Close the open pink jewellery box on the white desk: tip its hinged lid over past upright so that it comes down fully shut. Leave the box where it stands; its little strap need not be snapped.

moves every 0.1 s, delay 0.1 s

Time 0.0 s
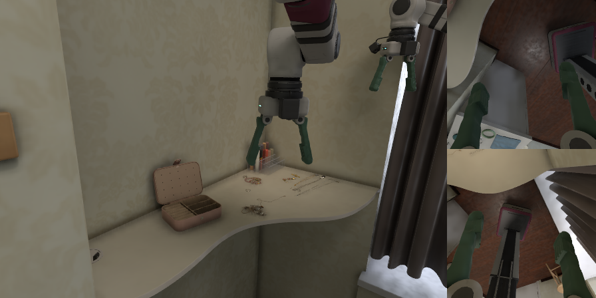C516 R623513451500600500599500510100e664475410 L528546380500600500599500510100e520466323

hold
R500502500 L500502500e500502500
R500506500e500506500 L500506500e500506500
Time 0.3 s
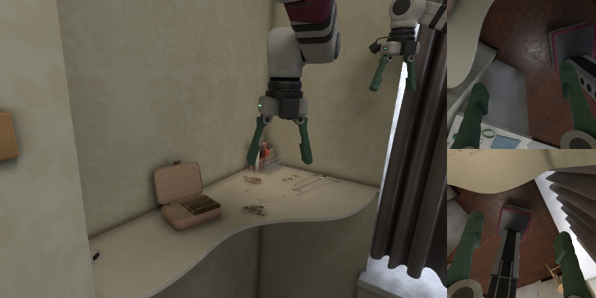C516 R623513451500600500599500510100e664475411 L528546380500600500599500510100e520466323

R500512500e500512500 L500512500e500512500
R500518500e500518500 L500518500e500518500
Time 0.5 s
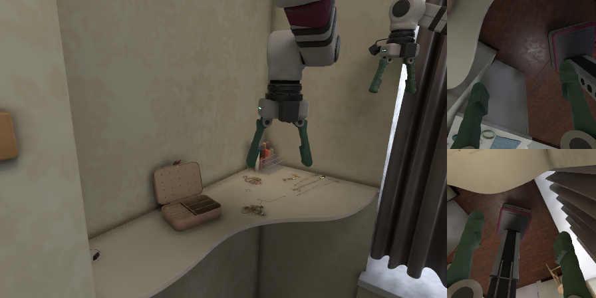C516 R623515451500600500599500510100e664476410 L528548380500600500599500510100e520468323

R500523500e500523500 L500523500e499531497
R500526500e501526500 L500527501e498547493
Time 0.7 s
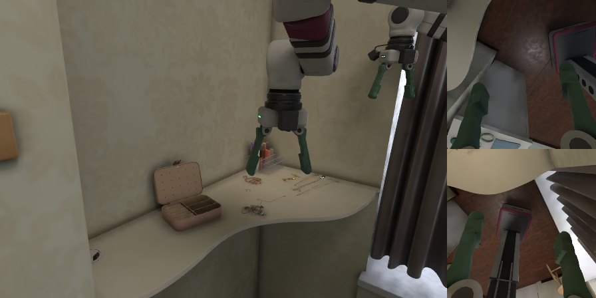C516 R623521451500600500599500510100e664483410 L528554380500600500599500510100e520476322

R500525500e501525500 L500525501e499541495
R500522500e500522500 L500521500e500526499
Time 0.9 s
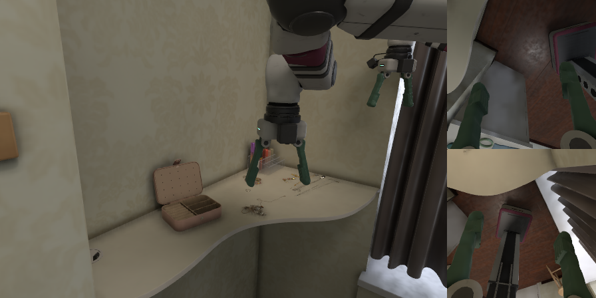C516 R623526451500600500599500510100e664486410 L528558380500600500599500510100e520482321

R501518500e500519500 L501518500e500516501
R501518500e500519500 L501519500e500515501
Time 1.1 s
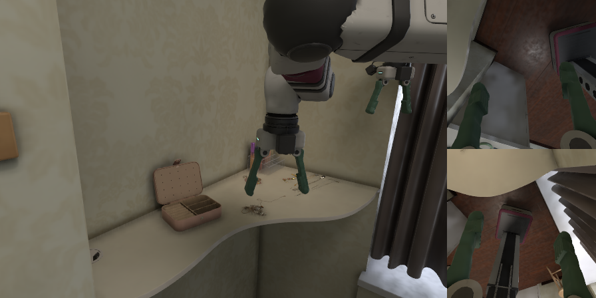C516 R623531451500600500599500510100e664491410 L528563380500600500599500510100e520488321

R501521500e500522500 L501521500e500522500
R500522500e500522500 L500522500e500524499
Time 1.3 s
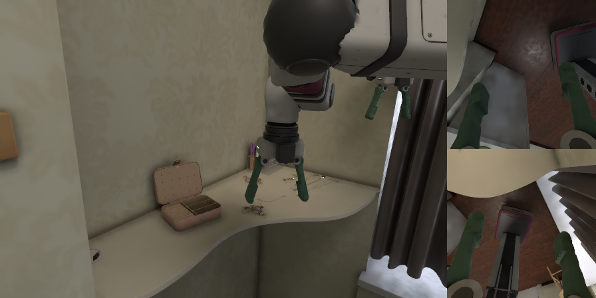C516 R623535451500600500599500510100e664495410 L528567380500600500599500510100e520491321

R500521500e500521500 L500521500e500520500
R500521500e500521500 L500521500e500521500
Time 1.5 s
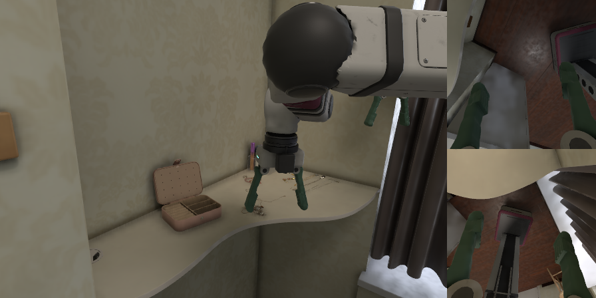C516 R623540451500600500599500510100e664500410 L528572380500600500599500510100e520497321

R500521500e500521500 L501521500e500522500
R501520499e500521500 L500520500e500518501
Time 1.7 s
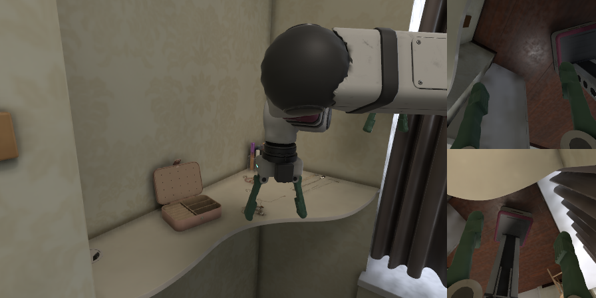C516 R623545452500600500599500510100e664504410 L528577380500600500599500510100e520502321

R500520499e500521500 L500520500e500519500
R500520500e500520500 L500520500e500521500
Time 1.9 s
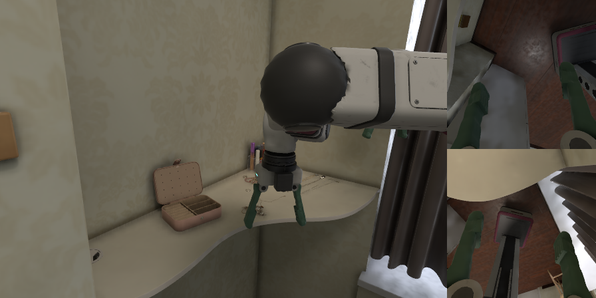C516 R623549451500600500599500510100e664509410 L528581380500600500599500510100e520506321

R500518500e500518500 L500517500e500511502
R500512500e500513500 L500512500e502492507
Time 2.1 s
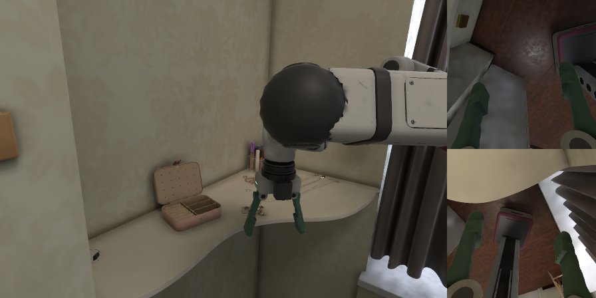C516 R623553451500600500599500510100e664514410 L528586380500600500599500510100e520511321

R501505500 L501506500e502490506
L501501500e501497502
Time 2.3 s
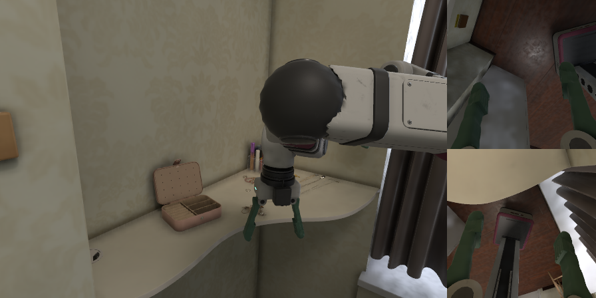C516 R623556451500600500599500510100e664517410 L528588380500600500599500510100e520509323

hold
hold
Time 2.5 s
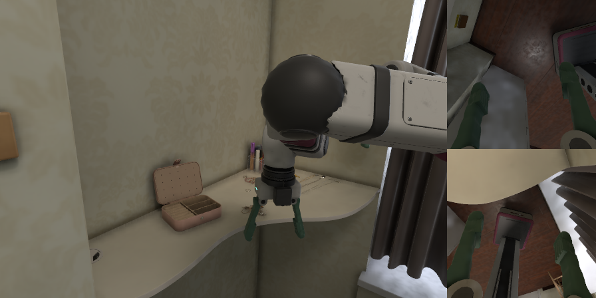C516 R623555452500600500599500510100e664517411 L528588380500600500599500510100e521508323

hold
L493495508502499501460
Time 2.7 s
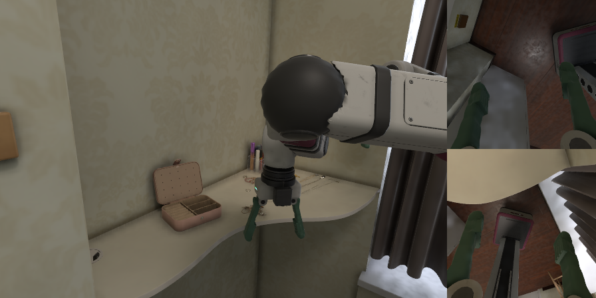C516 R623555451500600500599500510100e664517411 L528588380500600500599500510100e520509323

L485489518504498502460
L478483529507496504460
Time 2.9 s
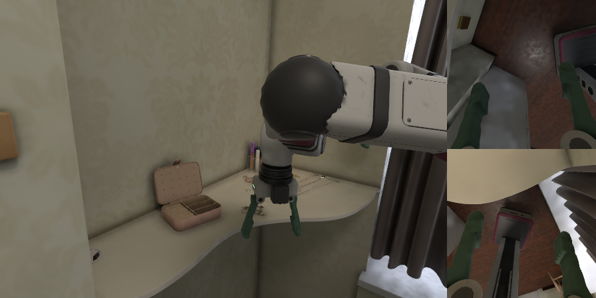C516 R623555451500600500599500510100e664517411 L525586384499600503599501512100e520510323

L472480536509494506500
L468479539512492508500
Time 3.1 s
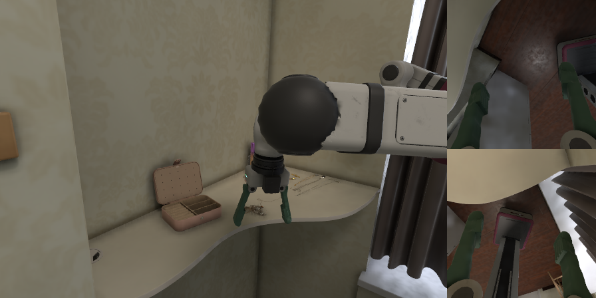C516 R623555451500600500599500510100e664517411 L521582390496600508599503515098e520513324

L468479540514492509460
L469480540514492509460
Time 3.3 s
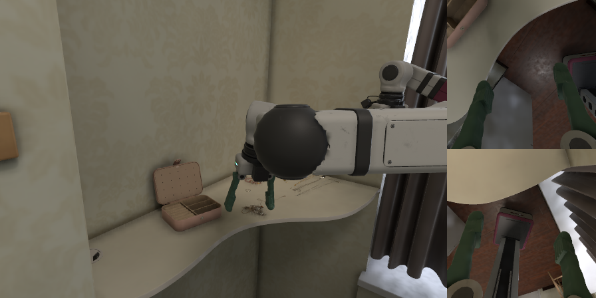C516 R623556451500600500599500510100e664517411 L514578399490598517597506522082e519521326

L470481538515491510460
L470483537515490510460
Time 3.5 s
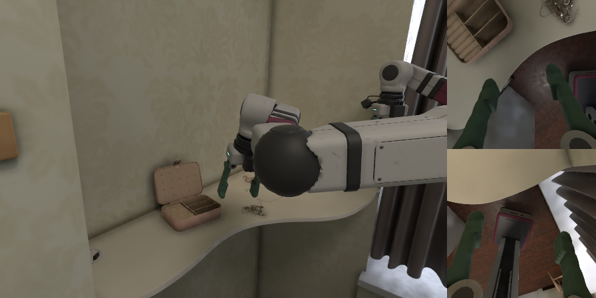C516 R623556451500600500599500510100e664517411 L508573408483595526596509528064e520528330

L470484537515491510460
L470485537515491510460
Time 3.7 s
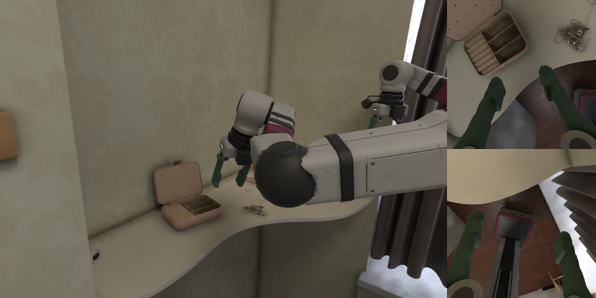C516 R623556451500600500599500510100e664517411 L502570416475590535593511536046e521535335

L470486537515491510460
L468488539516491510467
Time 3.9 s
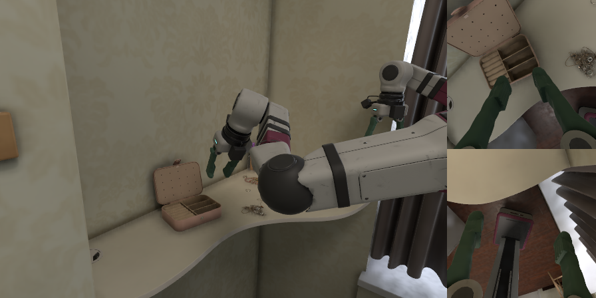C516 R623556451500600500599500510100e664517411 L495566424468584543589512543028e524541342

L466490541516491510500
L466493542514491510500
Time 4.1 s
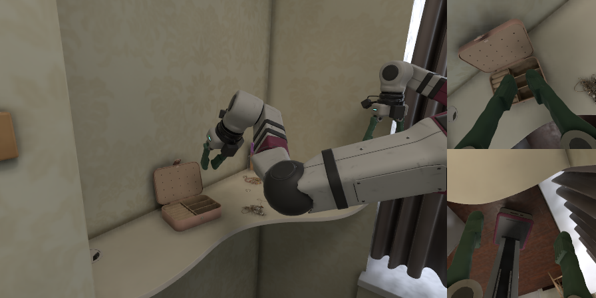C516 R623556451500600500599500510100e664517411 L489564433460577550585512551010e527546350

L467497541513492510500
L470501536511493508500
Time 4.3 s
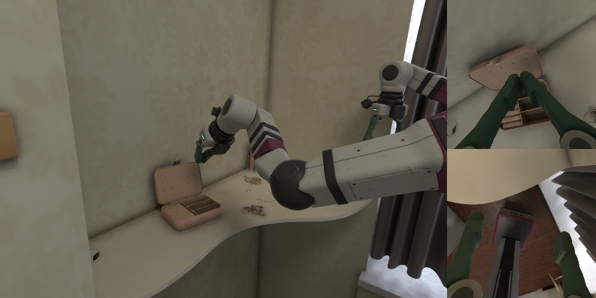C516 R623556451500600500599500510100e664517411 L481563443453569554581511557000e532548359

L475503529508495506500
L483504521505497505500
